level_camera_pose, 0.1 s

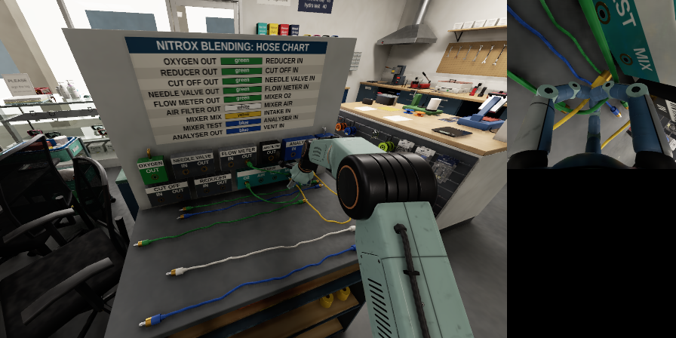R 189 499 677, -7 89 46, 77 -24 59, 1, tips 0 -8 134, 7 2 128, -5 9 134. Base. Head -17 32. Camera 562, 0 52 85, 100 0 0
R547625419493589546577476559001t500500500i500500500m500500500 B500500500 E500500

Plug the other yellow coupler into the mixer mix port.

R548625420492589545577476559013t500521482i483493487m521481473
